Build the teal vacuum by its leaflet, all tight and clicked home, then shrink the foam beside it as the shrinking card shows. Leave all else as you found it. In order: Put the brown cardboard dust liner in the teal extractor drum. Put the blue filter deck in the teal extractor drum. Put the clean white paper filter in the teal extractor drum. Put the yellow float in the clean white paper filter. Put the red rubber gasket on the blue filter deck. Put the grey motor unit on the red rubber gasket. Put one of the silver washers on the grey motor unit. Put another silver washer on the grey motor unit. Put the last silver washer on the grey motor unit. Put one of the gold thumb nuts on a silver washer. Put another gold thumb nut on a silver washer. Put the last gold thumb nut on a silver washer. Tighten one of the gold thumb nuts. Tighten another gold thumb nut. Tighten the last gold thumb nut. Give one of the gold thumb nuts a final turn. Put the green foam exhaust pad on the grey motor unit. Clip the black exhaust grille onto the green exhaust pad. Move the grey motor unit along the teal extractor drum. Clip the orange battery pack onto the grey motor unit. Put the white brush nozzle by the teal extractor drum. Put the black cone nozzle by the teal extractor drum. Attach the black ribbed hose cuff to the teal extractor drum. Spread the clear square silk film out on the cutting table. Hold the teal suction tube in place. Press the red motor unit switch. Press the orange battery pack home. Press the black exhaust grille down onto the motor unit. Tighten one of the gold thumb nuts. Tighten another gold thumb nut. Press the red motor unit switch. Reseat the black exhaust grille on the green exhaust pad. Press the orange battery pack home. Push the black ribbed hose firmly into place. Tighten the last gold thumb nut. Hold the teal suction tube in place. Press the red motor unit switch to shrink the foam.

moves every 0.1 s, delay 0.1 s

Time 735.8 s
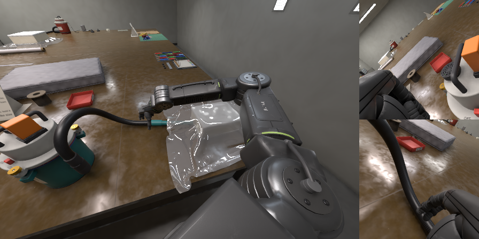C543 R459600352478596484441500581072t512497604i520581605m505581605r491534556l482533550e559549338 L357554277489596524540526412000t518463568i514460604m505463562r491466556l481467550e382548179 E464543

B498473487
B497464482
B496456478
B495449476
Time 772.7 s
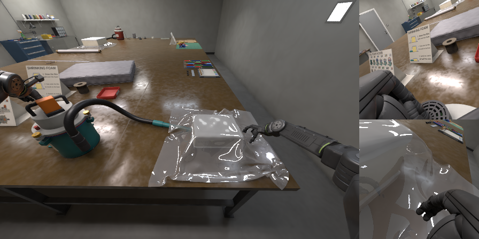C540 R603639373472596500500500600072t513497604i520581605m505581605r491534556l482533550e609570282 L342572370500595532582518446000t518463567i514459605m505464562r492466555l481468550e379549271 E500540

Li500502499
hold
Li500501500
Li499498501
hold
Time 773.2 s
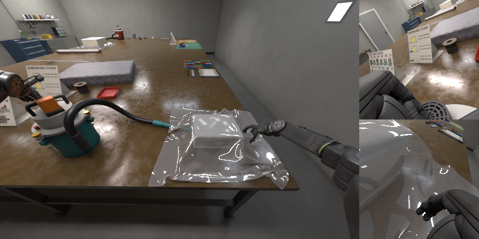C540 R603639373472596500500500600072t513497604i520581605m505581605r491534556l482533550e609570281 L342572370500595532582518446000t518463567i514459605m505464562r492466555l481468550e379549271 E500540

Li500501500
hold
hold
hold
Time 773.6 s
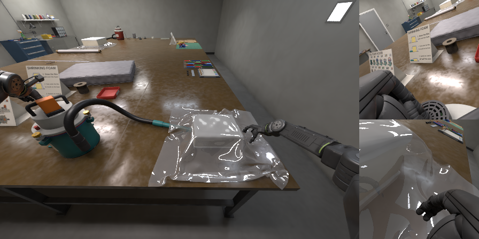C540 R603639373472596500500500600072t513497604i520581605m505581605r491534556l482533550e609570282 L342572370500595532582518446000t518463567i514459605m505464562r492466555l481468550e379549271 E500540

hold
hold
hold
hold
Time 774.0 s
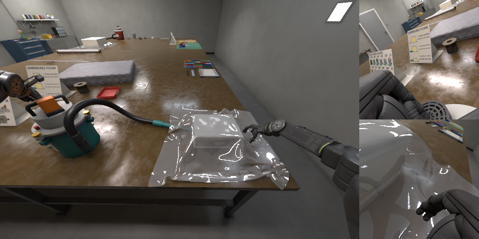C540 R603639373472596500500500600072t513497604i520581605m505581605r491534556l482533550e609570281 L342572370500595532582518446000t518463567i514459605m505464562r492466555l481468550e379549271 E500540

Li500501500
hold
hold
hold
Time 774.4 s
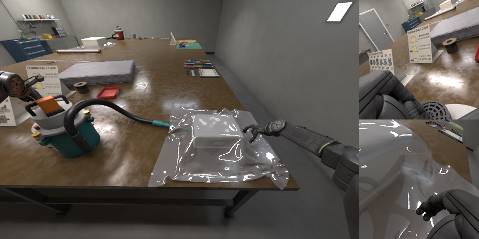C540 R604639373472596500500500600072t513497604i520581605m505581605r491534556l482533550e609570281 L342572370500595532582518446000t518463567i514460605m505464562r492466555l481468550e379549271 E500540

hold
hold
hold
Li500499500
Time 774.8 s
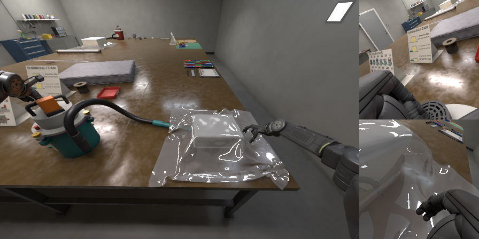C540 R604638373472596500500500600072t513497604i520581605m505581605r491534556l482533550e609570281 L342572370500595532582518446000t518463567i514460604m505464562r492466555l481468550e379549271 E500540

Li500499500
hold
hold
hold
hold
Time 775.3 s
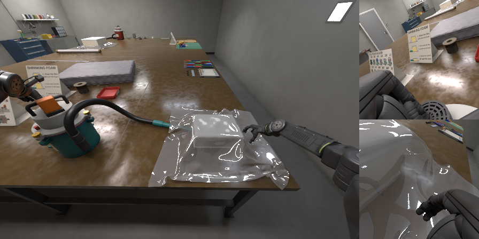C540 R604638373472596500500500600072t513497604i520581605m505581605r491534556l482533550e609570281 L342573370500595532582518446000t517463567i515461604m505464562r492466555l481468550e379549271 E500540

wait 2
Li499498501
hold
L498514500
L497517500i499498500
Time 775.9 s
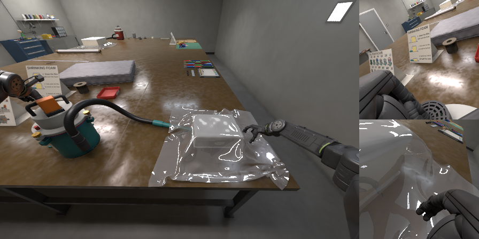C540 R604639373472596500500500600072t513497604i520581605m505581605r491534556l482533550e609570281 L342572370500595532582518446000t517463567i514460605m505464562r492466555l481468550e379549271 E500540

L497519501
L497521501
hold
hold
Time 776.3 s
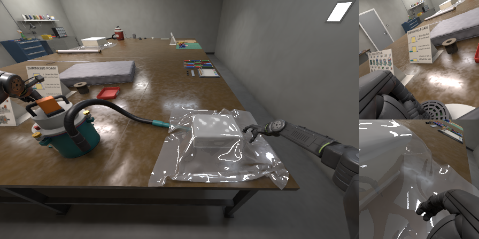C540 R603639374472596500500500600072t513497604i520581605m505581605r491534556l482533550e609570282 L342573370500595533582518446000t518463567i514460605m505464562r492466555l481468550e378549271 E500540

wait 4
Lt500501501
L496519501i499498500
L497512501i499497500
L497504501i499497500
L497494501i499496500
L498483500
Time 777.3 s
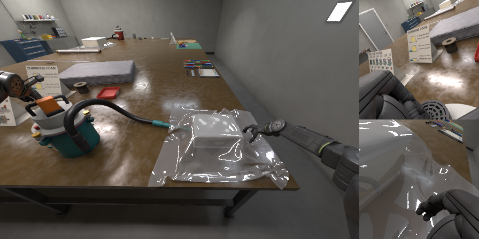C540 R603638373472596500500500600072t513497604i520581605m505581605r491534556l482533550e609570281 L342572370501595532582518445000t518463568i514460604m505464562r492466555l481468550e379549271 E500540

L499468499i499495501
L501457497i500499500
L502453497t500499500
L502458498i500499500
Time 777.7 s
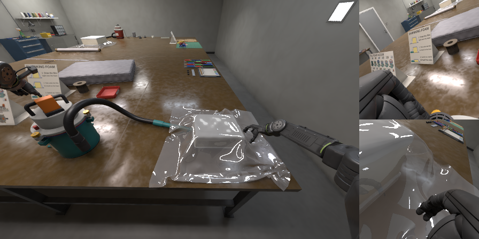C540 R604638372473596500500500600072t513497604i520581605m505581605r491534556l482533550e611570280 L342564369501595531582517445000t518463568i514460604m505464562r492466555l481468550e381546271 E500540

L501473499i500499500
Li500499500
L500496499i500499500
Li500499500
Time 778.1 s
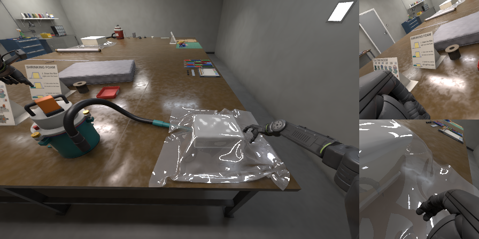C540 R604638373473596500500500600072t513497604i520581605m505581605r491534556l482533550e610570280 L342553369501595531582517445000t518463568i515462604m505464562r492466555l481468550e384541274 E500540

Li500499500
Li500499500
Lt500499503i499495501m500500501
Lt499503518i499485504m499499513
Lt497519534i501464504m499485532
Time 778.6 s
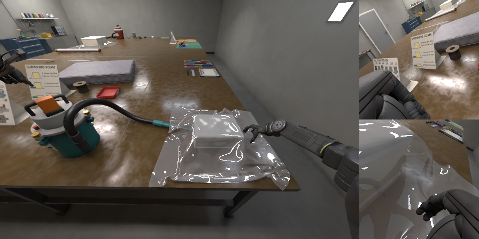C540 R604638373473596500500500600072t513497604i520581605m505581605r491534556l482533550e611570280 L342553369501595531582517445000t518463569i515461604m505464563r492466555l481468550e384541274 E500540

Lt495539532i503459501m500458539
Lt497542519i505465497m501451528l501499500
Li504483497m501461511
Lt499515499i503488497m501484501
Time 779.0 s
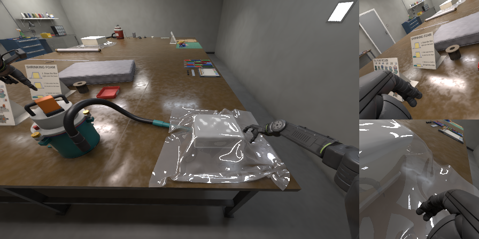C540 R604638373473596500500500600072t513497604i520581605m505581605r491534556l482533550e611570280 L342553369501595531582517445068t513501605i518419607m505422605r492466555l482467550e384541274 E500540

Lm500493500
Lt500503499
L501499498t500499500i500501500m500501500
R500490499 L518494496499506501500t500493501i500508501m500508500
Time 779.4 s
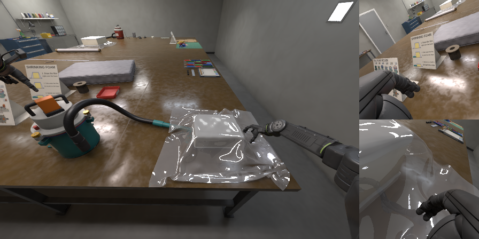C540 R604638373473596500500500600072t513497604i520581605m505581605r491534556l482533550e611570280 L342553369501595531582517445081t513510603i520411604m505411605r492466555l482467550e384541274 E500540

R500477499 L542486494497515502500t500487501i500512501m500511500e493495487
R500465498 L562480492496522503500t500486501m500512500
R499460496 L572477490495525504500t500489500i500504498m500512500
R496453493502499499500 L577480490494527504500t500489500i500506499m500512500
